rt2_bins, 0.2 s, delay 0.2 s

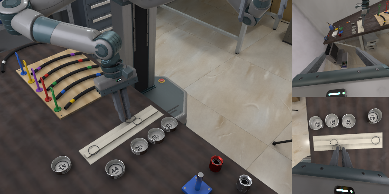R 515 -500 27, 24 2 -97, -11 -99 -5, 13. L 579 71 250, 45 -76 -47, -89 -32 -33, 128. Camera 1058 -833 687, -59 46 -67, 61 79 0

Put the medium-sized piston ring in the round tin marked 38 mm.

0 129 128 127 128 128 128 230 128 128 128 128 128 128 0
